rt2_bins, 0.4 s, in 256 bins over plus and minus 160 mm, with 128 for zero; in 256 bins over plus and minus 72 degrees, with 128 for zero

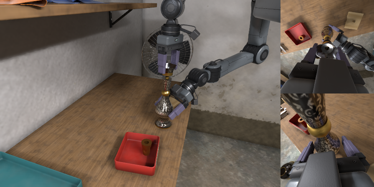R 377 39 73, 61 54 -58, 67 -75 0, 94. L 377 40 263, 0 0 -100, -54 -84 0, 63. Base. Camera 334 710 488, 20 -87 -45, -97 -23 1

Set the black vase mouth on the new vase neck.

0 130 130 125 128 128 128 0 128 128 128 128 128 128 110 128 128 128
